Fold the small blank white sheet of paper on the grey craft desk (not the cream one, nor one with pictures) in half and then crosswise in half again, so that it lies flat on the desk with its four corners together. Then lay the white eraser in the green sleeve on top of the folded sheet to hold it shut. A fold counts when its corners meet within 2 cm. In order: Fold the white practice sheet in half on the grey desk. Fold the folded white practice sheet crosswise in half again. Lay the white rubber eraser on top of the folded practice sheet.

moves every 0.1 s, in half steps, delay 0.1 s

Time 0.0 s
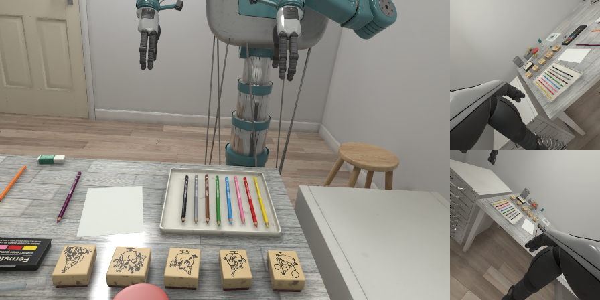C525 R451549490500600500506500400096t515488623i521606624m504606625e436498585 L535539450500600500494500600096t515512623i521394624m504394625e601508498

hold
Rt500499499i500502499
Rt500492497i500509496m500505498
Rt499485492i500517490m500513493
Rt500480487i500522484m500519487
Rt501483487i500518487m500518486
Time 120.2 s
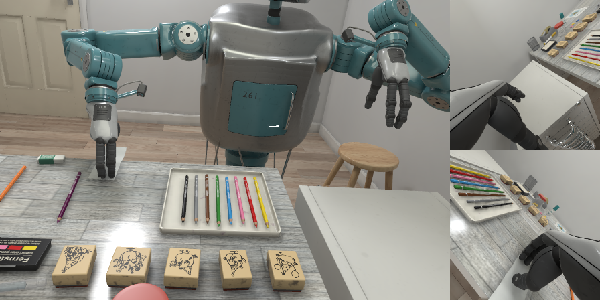C525 R445592409500600499520499402029t514523624i521567626m504567626e401547495 L590554428500600500494500600096t515512623i521394624m504394625e648546465

R506510490
R503510493
hold
hold
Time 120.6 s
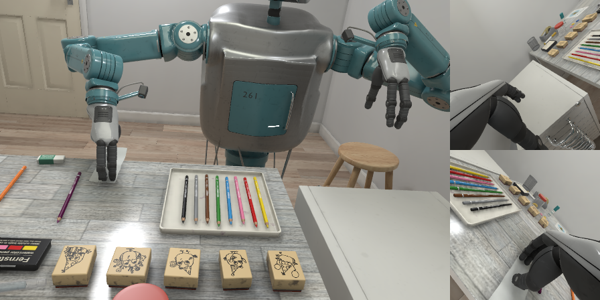C525 R446592408500600499520499402029t514523624i521567626m504567626e402549493 L590554428500600500494500600096t515512623i521394624m504394625e648546465

hold
R503510493
R506508487502500499500
R511508479
R514508473
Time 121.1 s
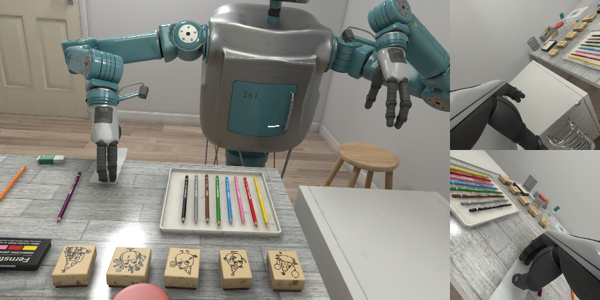C525 R447592406500600500520500402029t514523624i521566626m504567626e403552491 L590554428500600500494500600096t515512623i521394624m504394625e648546465

R518508464
R519510458
R522510454
R523508453
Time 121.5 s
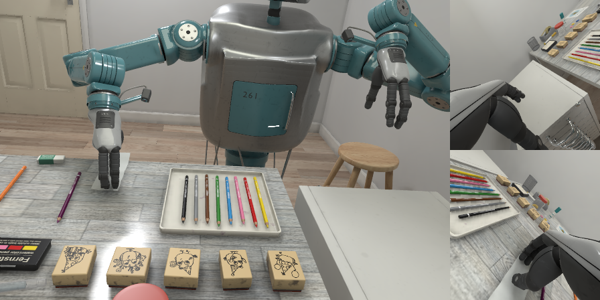C525 R450592399500600500520500402029t514523624i521566626m504566626e409559482 L590554428500600500494500600096t515512623i521394624m504394625e647546465

R526508454
R524508455
R522508459
R518508464
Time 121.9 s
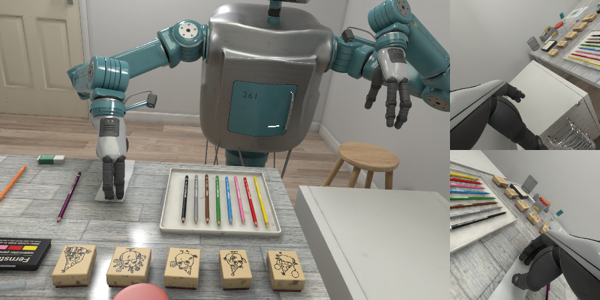C525 R455592390501600500520500402028t514523624i521566626m504566626e414563475 L590554428500600500494500600096t515512623i521394624m504394625e647546465

R515508470
R511508475
R509508483
R506508487
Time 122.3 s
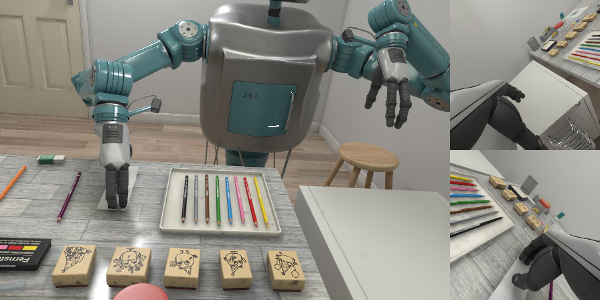C525 R458592384500600500520500402028t514523624i521566626m504566626e419565468 L590554428500600500494500600096t515512623i521394624m504394625e648546465

R503504493
R501498497
R500492500
R500484500
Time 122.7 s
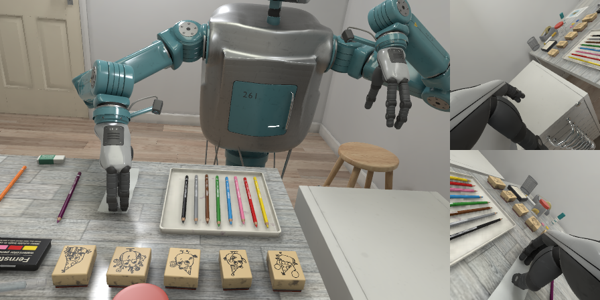C525 R459591383500600500520500402028t514524624i521567626m504567626e420564467 L590554428500600500494500600096t515512623i521394624m504394625e648546465

R500476500
R498472501
R497472511500504500500
R496478516498506501500 L500500500
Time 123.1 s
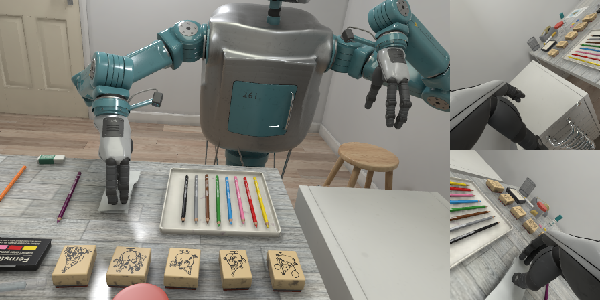C525 R458587383500600500520500402027t514525624i521567626m504567626e419563467 L590554428500600500494500600096t515512623i521394624m504394625e647546465

hold
R498498504
hold
hold
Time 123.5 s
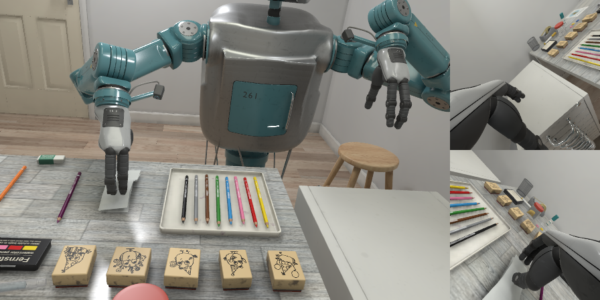C525 R458584385500600499518499402027t514525624i521567626m504567626e418562468 L590554428500600500494500600096t515512623i521394624m504394625e647546465

R497488514500504500500
R492474533500510500500
R490468541500512500500
R492472537500510500500
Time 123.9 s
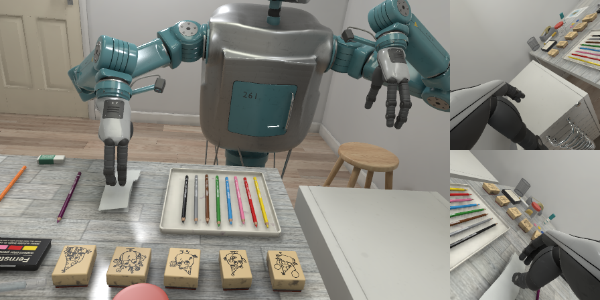C525 R457581389500600498513498401027t514525624i521567626m504567626e417561469 L590554428500600500494500600096t515512623i521394624m504394625e647546465

R495480526500508500500
R496486516500506500500
R496492509
hold
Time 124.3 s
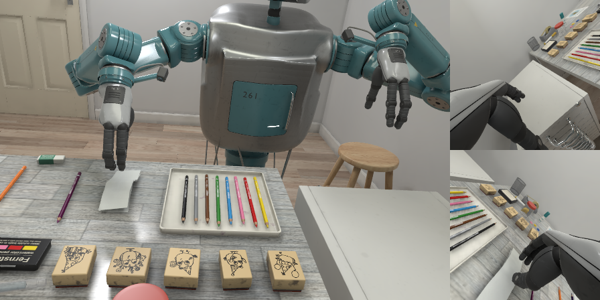C525 R455577394500600498508498400027t514525624i521567626m504567626e413559473 L590554428500600500494500600096t515512623i521394624m504394625e648546465

hold
Ri500502500m500502500
Rt501495500i500507500m500507500
Rt501489500i500513499m500513499
Rt500484500i500515500m500512500
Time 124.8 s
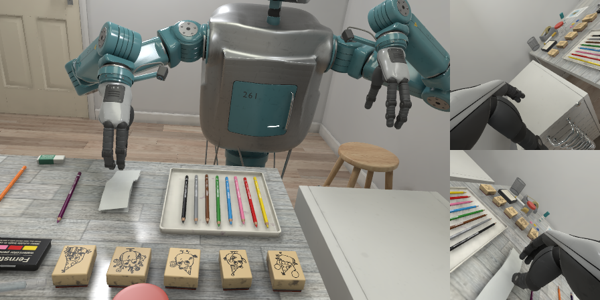C525 R455577394500600498508498400038t515520624i521573626m504573626e413559473 L590554428500600500494500600096t515512623i521394624m504394625e647546465

Rt500482500i500518500m500516500
Rt500485500i500518500m500518500
Rt501485501i500518500m500520500
Rt500482498i500516498m500518499
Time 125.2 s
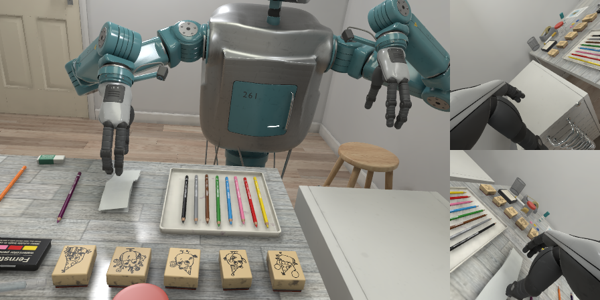C525 R455577394500600498508498400081t515500625i521597626m504595626e413559473 L590554428500600500494500600096t515512623i521394624m504394625e647546465

Rt500480494i500515495m500514497
Rt500481492i500516491m500518492
Rt501482490i500521488m500516491
Rt498482487i500518487m500520487
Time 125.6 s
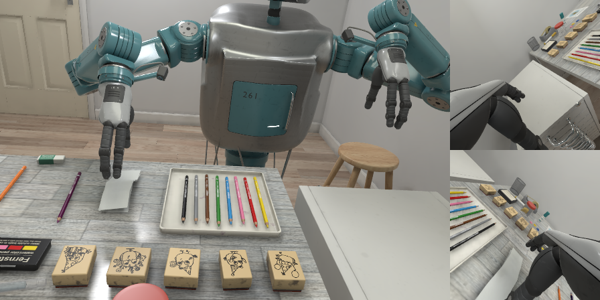C525 R455577394500600498508498400096t516477618i521616619m504616619e413559473 L590554428500600500494500600096t515512623i521394624m504394625e647546465

Rt497487489i500511491m500513490
Rt500493493i500506494m500509492
Rt501497496i500504495
Rt502500500i500501499m500500501
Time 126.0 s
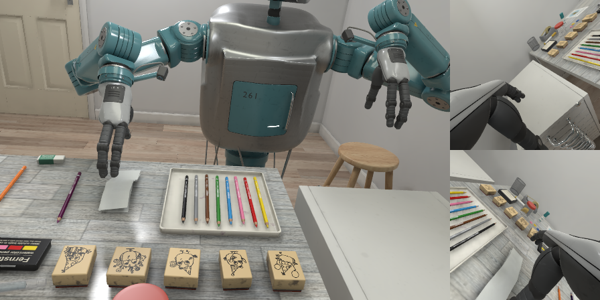C525 R455577394500600498508498400096t515464607i521628609m504629608e413559473 L590554428500600500494500600096t515512623i521394624m504394625e647546465

R500506500t500501501i500498502m500499501
R500518500499500498500t500505504i500495504m500498501
R500532500499502498500t500502502i500499501m500499501
R500544500m500499501
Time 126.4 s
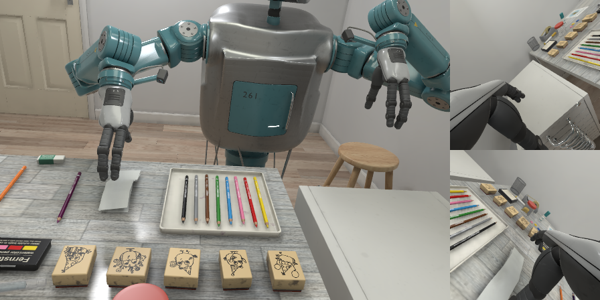C525 R455580394500600498507498400096t515467610i521625611m504628610e413560474 L590554428500600500494500600096t515512623i521394624m504394625e648546465

R502548499t500499499
R500548500498502501500
R500540500
R500530500499502498500
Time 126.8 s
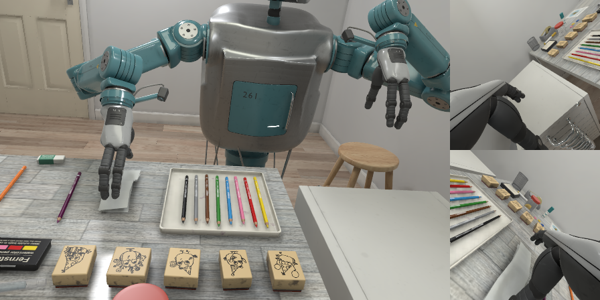C525 R456589394500600497506497400096t515466609i521627610m504628611e413562476 L590554428500600500494500600096t515512623i521394624m504394625e648546465

R502516499
R500506500
hold
hold
R499508498499500503500
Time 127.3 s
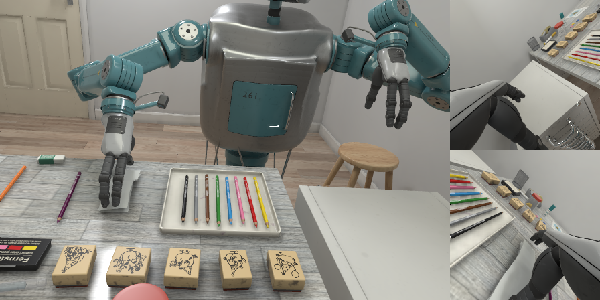C525 R456592394501600497506497400096t515466609i521627610m504628611e413564477 L590554428500600500494500600096t515512623i521394624m504394625e648546465

R498518497
R501520497
R500518500
R500516500
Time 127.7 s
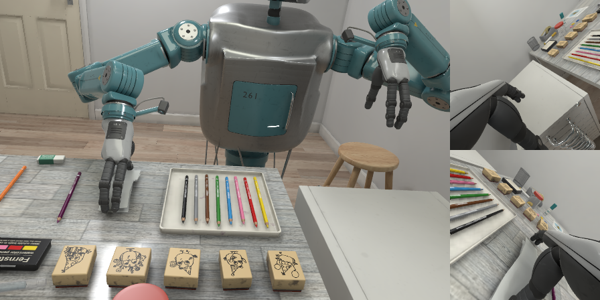C525 R456595394500600497506497400096t515466609i521627610m504628611e413565478 L590554428500600500494500600096t515512623i521394624m504394625e647546465

R500514500
R500510500
R500510500t500501501
Rt500502502
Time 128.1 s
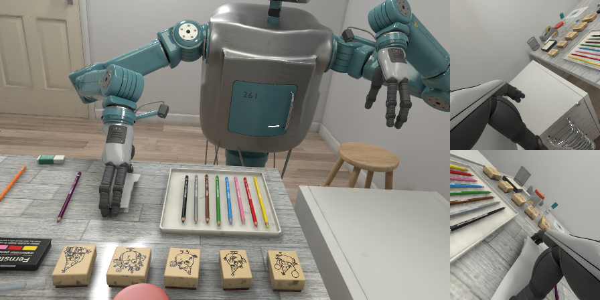C525 R455597394500600497506497400096t515465607i521627610m504628611e413565478 L590554428500600500494500600096t515512623i521394624m504394625e648546465

hold
Rt500503502
Rt500503503
Rt500504503
Rt500506505i500495504m500495504
R501506502
R501506502497500499500i500495504
R501506502496500500500t500506505i500495504m500494505
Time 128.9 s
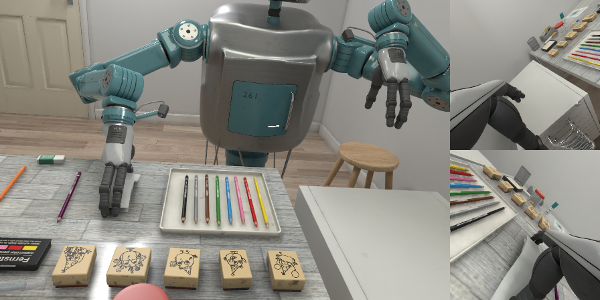C525 R456596394500600497506497400096t515465609i521623613m504626612e413565478 L590554428500600500494500600096t515512623i521394624m504394625e648546465

R500506500m500494504
R500506500
Rt500507505
hold
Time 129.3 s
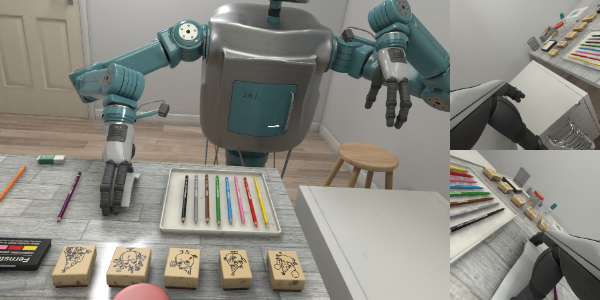C525 R456596394500600496506496400096t515466610i521620616m504623615e413565478 L590554428500600500494500600096t515512623i521394624m504394625e648546465

hold
R499510498t500506504
Rm500497502
Rt500506504
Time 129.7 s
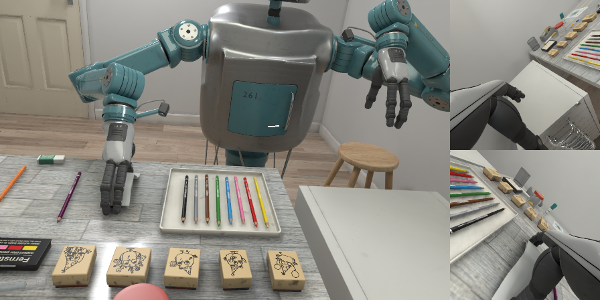C525 R456595394500600496506496400096t515469612i521619616m504622616e413565478 L590554428500600500494500600096t515512623i521394624m504394625e648546465

R499510498497500499500t500504503i500498501m500499500
Rt500510505i500491504m500495501
Rt500518508i500485505m500491502
R500512496t500520509i500486505
Rt500518508m500494502
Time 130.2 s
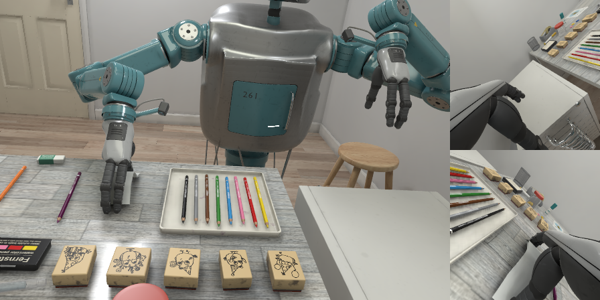C525 R455595394500600496506496400096t515473614i521612619m504616617e413565478 L590554428500600500494500600096t515512623i521394624m504394625e648546465

Rt501514507i500493503
Rt500512505i500496502m500500501
Rt500509504i500498502
Rt500507502i500499501m500501501
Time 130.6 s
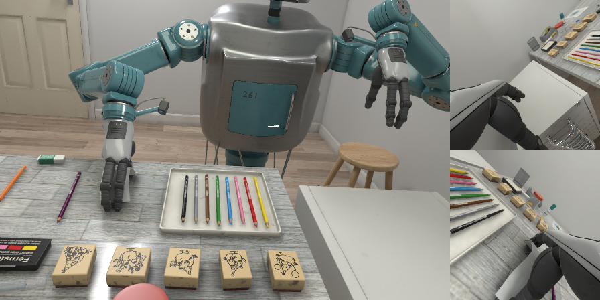C525 R456594394500600497506497400096t515476617i521609621m504613619e413565477 L590554428500600500494500600096t515512623i521394624m504394625e648546465

Rt500505502i500500501m500500502
Rt500503501
hold
R499516498t500511504i500494502m500496502
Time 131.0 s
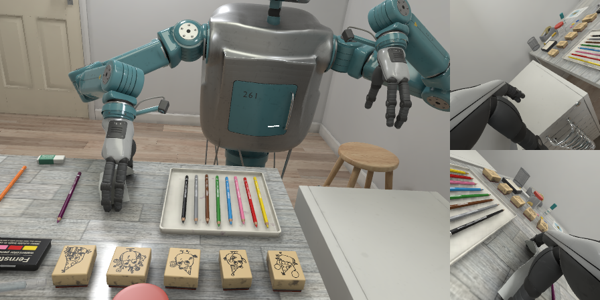C525 R456594394500600497506497400096t515477617i521609622m504613620e413565477 L590554428500600500494500600096t515512623i521394624m504394625e648546465

R499510498t500523507i500486504m500492503
R499506498t500534508i500479505m500487503
R499504498t501534507i499480504m500488502
R499508498t501535505i499481504m500488503
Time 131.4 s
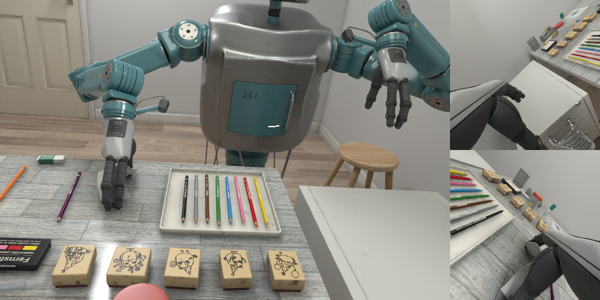C525 R456593394500600496506496400096t515487621i521595626m504604623e413564477 L590554428500600500494500600096t515512623i521394624m504394625e648546465

R499510498t501534504i500484502m500489503
R499510498498500501500m500491502
R500510496t501524502i500493500
R500510496t502525498i500489496m500486498
